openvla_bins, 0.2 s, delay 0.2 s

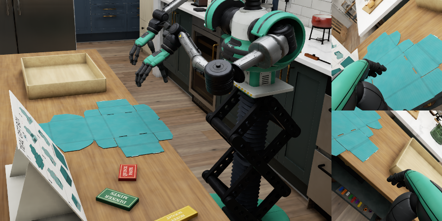R -99 -241 2018, 6 91 40, -88 23 -41, 96, tips 15 -12 123, 21 106 124, 4 106 125, -13 107 122, -28 104 102. L -56 -118 1693, -2 92 39, 94 -11 32, 96, tips 15 12 123, 21 -106 124, 4 -106 125, -13 -107 122, -28 -104 102. Base. Camera 1552, 2 -92 -39

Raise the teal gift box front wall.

115 141 113 132 121 125 255 128 128 128 128 128 128 128 128 128 128 128 128 128 128 128 128 128 128 128 128 128 255 128 128 128 128 128 128 128 128 128 128 128 128 128 128 128 128 128 128
